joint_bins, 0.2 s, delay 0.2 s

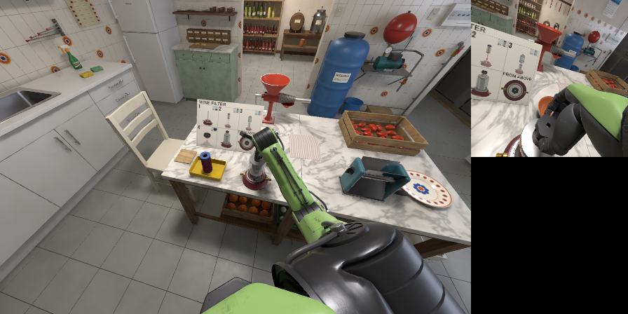R joints 18 27 106 -95 63, 547 -370 1022, 20 9 -98, 49 -87 2, 39, tips 13 19 124, 24 73 125, 6 73 124, -10 41 59. Torso joints 812. Base. Camera 120 -36 1566, 61 -30 -73, -44 -90 0

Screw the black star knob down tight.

125 124 131 143 45 121 128 128 128 128 128 128 128 128 128 128 128 130 128 128 128 128
